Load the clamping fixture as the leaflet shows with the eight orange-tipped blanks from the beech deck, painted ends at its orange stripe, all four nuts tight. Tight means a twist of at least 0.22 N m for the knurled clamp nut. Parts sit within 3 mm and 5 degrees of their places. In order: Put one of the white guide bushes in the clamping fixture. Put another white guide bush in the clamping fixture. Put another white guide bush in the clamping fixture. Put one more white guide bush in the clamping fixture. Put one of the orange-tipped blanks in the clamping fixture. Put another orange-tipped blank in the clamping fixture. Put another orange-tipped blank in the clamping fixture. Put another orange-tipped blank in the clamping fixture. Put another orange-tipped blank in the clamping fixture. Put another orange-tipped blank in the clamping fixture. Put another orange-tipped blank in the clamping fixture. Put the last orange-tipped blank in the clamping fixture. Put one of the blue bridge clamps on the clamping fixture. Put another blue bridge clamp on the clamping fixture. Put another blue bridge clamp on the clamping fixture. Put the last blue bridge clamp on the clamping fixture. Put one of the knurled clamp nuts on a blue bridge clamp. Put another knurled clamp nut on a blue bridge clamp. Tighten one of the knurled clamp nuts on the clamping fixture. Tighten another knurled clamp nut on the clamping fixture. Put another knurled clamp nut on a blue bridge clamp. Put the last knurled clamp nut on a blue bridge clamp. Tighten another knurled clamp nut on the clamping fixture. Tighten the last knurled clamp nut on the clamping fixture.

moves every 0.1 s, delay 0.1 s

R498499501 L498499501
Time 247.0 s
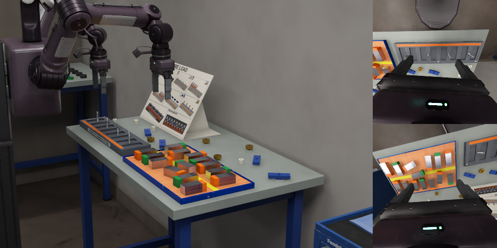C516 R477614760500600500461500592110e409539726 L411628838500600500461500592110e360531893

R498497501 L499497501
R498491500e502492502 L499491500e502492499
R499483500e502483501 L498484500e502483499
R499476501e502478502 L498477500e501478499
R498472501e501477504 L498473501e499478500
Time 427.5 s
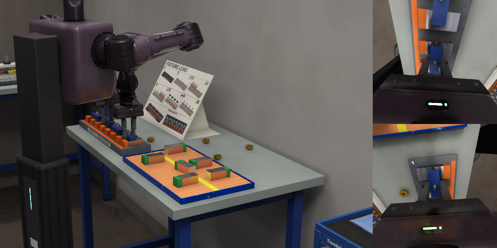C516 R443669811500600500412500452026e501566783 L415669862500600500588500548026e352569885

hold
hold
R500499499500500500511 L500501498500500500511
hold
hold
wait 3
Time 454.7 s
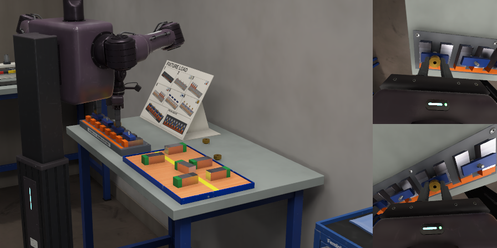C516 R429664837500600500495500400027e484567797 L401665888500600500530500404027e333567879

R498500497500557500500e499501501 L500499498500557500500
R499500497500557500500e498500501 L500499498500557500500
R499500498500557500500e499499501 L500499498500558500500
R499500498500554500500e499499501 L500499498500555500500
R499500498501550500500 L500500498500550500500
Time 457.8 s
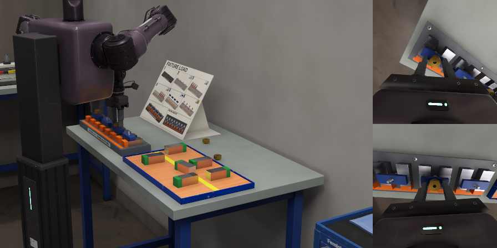C516 R428665837500600500577500437039e477553798 L401665887500600500594500467039e332569879

R500500499500443500500e499501501 L500499499500443500500
R500499499500443500500e498499501 L500499499500443500500
R500499499500443500500e498497500 L500499498500443501500
R500499498500443500500e500500500 L500499498500443501500
R500500498500443500500e502502500 L500499499500443500500
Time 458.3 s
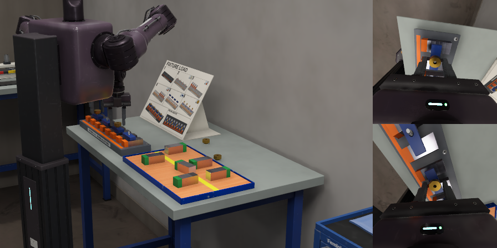C516 R429665837501600500592500539039e476552798 L401665888500600500573500569039e333570879

R500500498500443501500e500500500 L500499499501443500500
R500500498500443500500e500500500 L500499499501443500500
R500499499500443500500e500503501 L500499498500443500500
R499499499500443500500e499501501 L500499498500443500500
R500499499500443500500e497499501 L500499499500443500500
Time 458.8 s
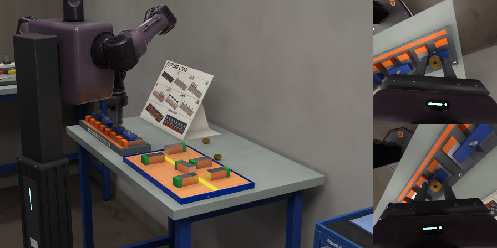C516 R429665837500600500508500600039e476552798 L401665887500600500473500596039e332571879

R500499498500443500500 L500499499500443500500
R500499498500448500500 L499499498500447500500
R500499499500455500500 L500499498500455500500
R500499499500473500500 L500499498500474500500
L500499499500491500500
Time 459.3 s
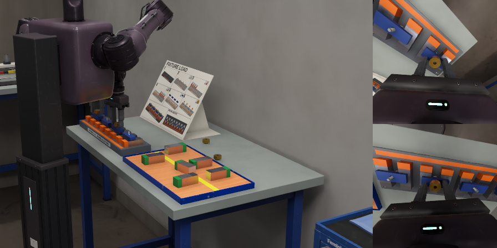C516 R428665837500600500424500565039e472546798 L401665887500600500406500535039e332572879

hold
hold
R500500498500500500478 L500499498500500500478
hold
L500499499
R500499499
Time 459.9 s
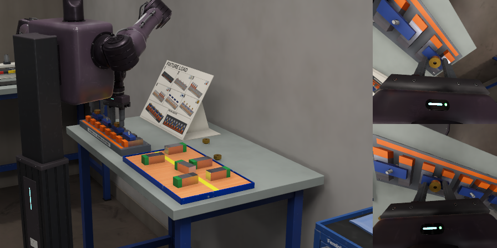C516 R429665837500600500422500562039e472546798 L401665887500600500405500531039e332572879

hold
hold
R501499499501504500500 L500499498501504500500
R501499499501520500500 L500499498501520500500
R501499499500537500500 L500499498500537500500
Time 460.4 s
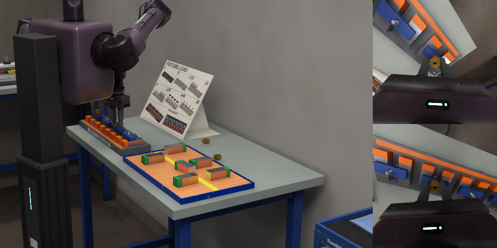C516 R428665837500600500426500567027e473548798 L401665888500600500407500538027e332572879

R501499499500549500500 L500499498500549500500e502497500
R501499498500555500500 L500499498500555500500
R501499498500557500500 L500499498500557500500
R501499498500557500500 L500499498500557500500e501497500
R501499497500557500500 L500499498500557500500
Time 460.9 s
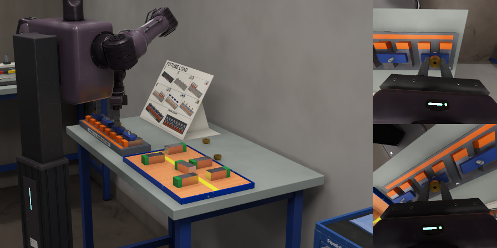C516 R428665837500600500514500599027e480557798 L401665888500600500479500598027e332571879

R501499497500557500500 L500499498500557500500
R501499496500557500500 L500499498500557500500
R501499496500557500500e504510499 L500499498500557500500e503496501
R501499496500557500500e504513499 L500499498500557500500
R500499496500557500500e504513499 L500499498500557500500
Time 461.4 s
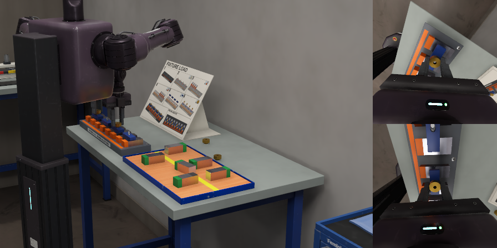C516 R429665837500600500594500533027e484566797 L401665888500600500577500564027e332569879

R500499495500557500500e498503501 L500499498500557500500
R500499495500557500500e498500501 L500499498500558500500
R499499495500557500500e498499501 L500499498500558500500
R499499496500557500500e499500501 L500499498500557500500
R498499496500557500500e499500501 L500499498500557500500
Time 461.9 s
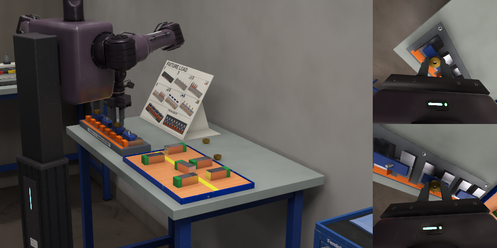C516 R429665837500600500573500432027e484567797 L401665888500600500592500461027e333568879

R498499496500557500500e499502501 L500499498500557500500
R498499496500557501500e500502500 L500499498500558500500
R498499497500557501500e498499501 L500499498500558500500
R498499497500557501500e500501500 L500499498500557500500
R498499497500557501500e497499501 L500499498500557500500
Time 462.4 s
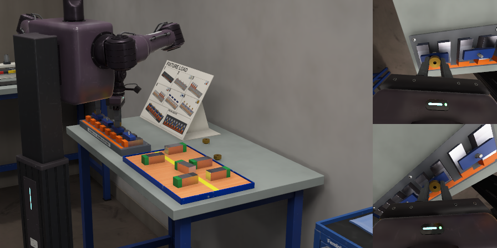C516 R429665837501600500473500404027e484567797 L401665888500600500508500400027e333567879

R498499498500557500500e499501501 L500499498500557500500
R498499498501556500500e499500501 L500499498500557500500
R498499498501552500500 L500499498500553500500
R499499499501544500500e503510499 L500499498500545500500
R499499499501527500500 L500499498500526500500
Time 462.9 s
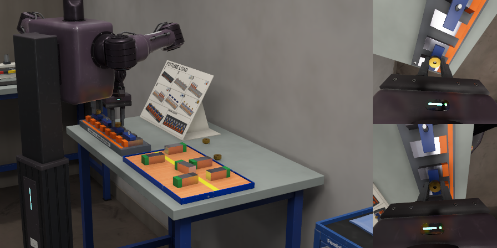C516 R429665837500600500403500474027e484570797 L401665888500600500418500442027e334566879

L500499498500509500500
hold
hold
R499499499501500500512 L500499498500500500512
hold
hold
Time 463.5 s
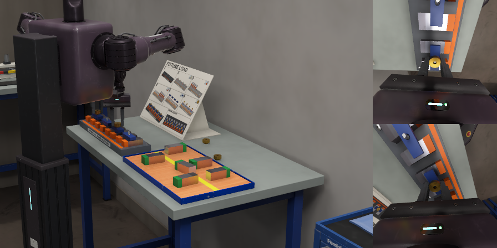C516 R429665837500600500401500489027e485570797 L401665888500600500410500456027e334566879

hold
hold
hold
R501500499500497500500 L500499499500496500500
R501500499500480500500 L500499499500480500500
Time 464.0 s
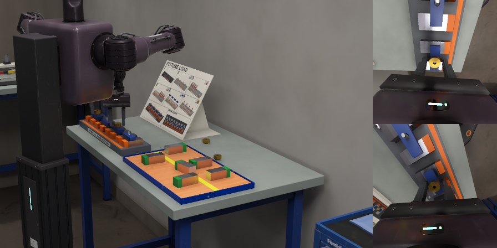C516 R428665837500600500401500487039e485570797 L401665887500600500411500454039e334566879

R500499498500462500500e496488502 L500499499501463500500
R500499498500451500500 L500499499501451500500
R500499499500446500500e491480503 L499499498500445500500
R500500498500443500500 L499499499500443500500
R500499498500443500500 L500499499500443500500e502501501
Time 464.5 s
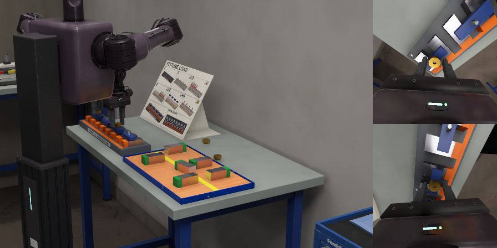C516 R429665837500600500449500414039e481561798 L401665888500600500482500402039e333568879

R500499498500443500500 L500499499500443500500
R500499499500443500500 L500499498501442500500
R500500499500443500500 L500499498501442500500
R500499499501443500500e493490500 L500499499500443500500e501501500
R500499498500443500500e498499500 L500500499500443500500
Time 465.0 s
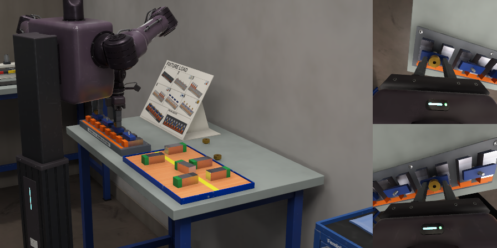C516 R429665837500600500553500415039e477553798 L401665888500600500579500439039e333569879

R500499498500443500500e500501500 L501499499500443500500
R500499499500443500500e500499500 L500499498500443500500
R500499499500443500500e501501500 L500499498500443500500
R499499499500442500500e499502501 L499499498500443500500
R500500499500443500500e498500501 L499499499500443500500
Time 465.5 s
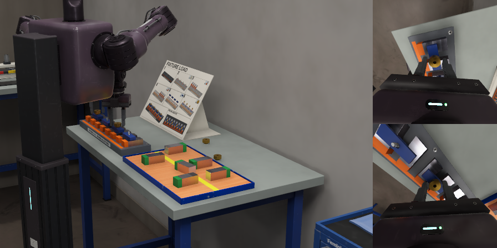C516 R429665837500600500600500497039e477553798 L401665888500600500595500532039e333569879

R500500498500443500500e501501500 L500499499500443501500
R500499498500443500500e501502500 L500499499500443501500
R500499499500443500500e500499500 L501499498501443500500
R500499499500443500500e498500501 L500499498501443500500
R500500498500443500500e501502500 L500499499500443500500
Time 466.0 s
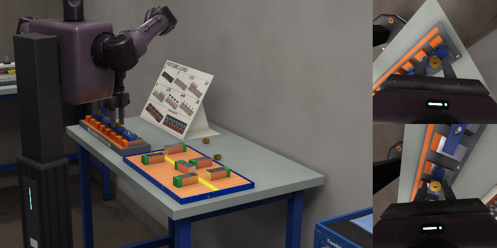C516 R429665837500600500539500592039e476553798 L401665888500600501505499600039e332571879

R500500498500443500500e501501500 L500499499500443500500
R500499499500443500500e499500501 L500499498500443500500
R500499499500444500500 L500499498500444500500
R500500498500447500500 L500499499500447500500
R500499498500455500500 L499499499500455500500
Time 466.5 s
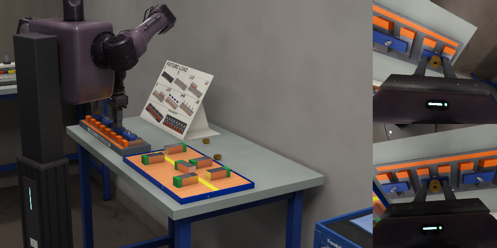C516 R429665837500600500439500579039e474549798 L401665888500600500415500553039e332572879

R500499499500474500500 L500499499500474499500
R500499499500491500500 L500499498500491500500
R500499499
hold
R501500499500501500478 L500499499500500500478
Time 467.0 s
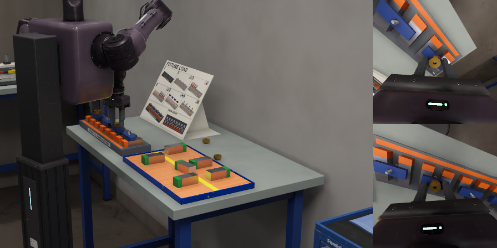C516 R429665837500600500422500562039e472547798 L401665888500600500405500532039e332572879

R500499499
hold
L500499498
R500500498
hold
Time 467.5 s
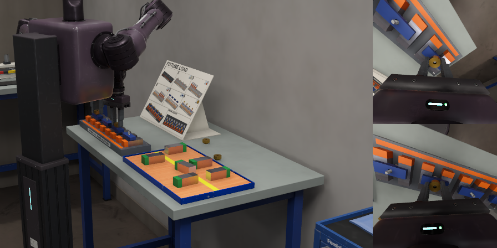C516 R429665837500600500422500563027e472547798 L401665888500600500405500531027e332572879

R500500498500503500500 L500499498500504500500
R500500498500519500500 L500499498500520500500
R500500498500537500500 L500499498500537500500e501497500
R500500498500549500500 L500499498500549500500
R500500498500555500500 L500499498500555500500
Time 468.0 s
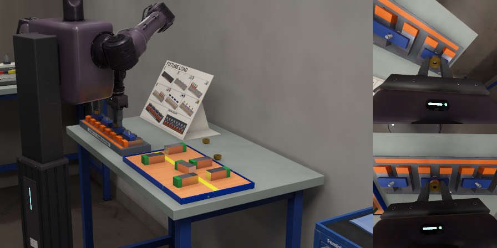C516 R428665837500600500461500592027e476552798 L401665888500600500432500573027e332571879

R500500498500557500500 L500499498500557499500
R500500497500557500500e505512500 L500499498500557499500e502496501
R500500497500557500500e510522499 L500499498500557500500
R500500497500557500500 L500499498500557500500
R500500497500557500500 L500499498500557500500
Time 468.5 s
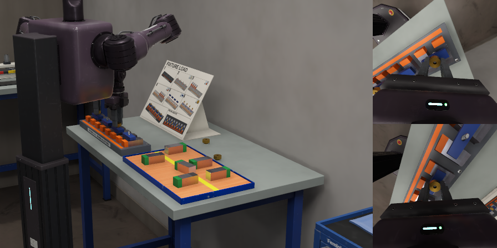C516 R428665837500600500563500577027e482563798 L401665888500600500533500594027e332570879

R500500497500557500500 L500499498500557500500
R500500497500557500500e501508500 L500499498500557500500
R500500496500557500500e500503500 L500499498500557500500
R500500496500557500500e499500500 L500499498500557500500e504496502
R500500496500557500500e498500501 L500499498500557500500
